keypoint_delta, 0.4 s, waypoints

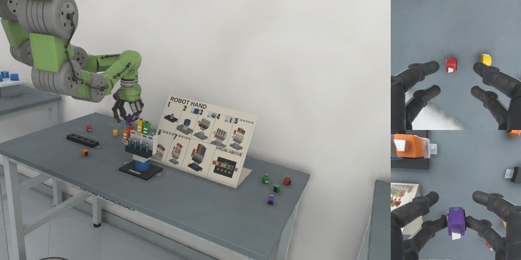R -249 518 1425, 0 100 2, -92 0 40, 42, tips 19 -29 146, 18 29 147, -18 18 144, -18 -18 145. L -270 552 1641, -1 100 -1, -97 -1 -25, 42, tips 18 29 146, 18 -29 146, -18 -29 146, -18 29 147. Base. Camera 1442, 3 35 94, 100 -9 0

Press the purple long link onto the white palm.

R553440454470499469535500523t500500500i500500500m500481492r500519492 L507547500506501503497500500i500500500r500500500 B500500500
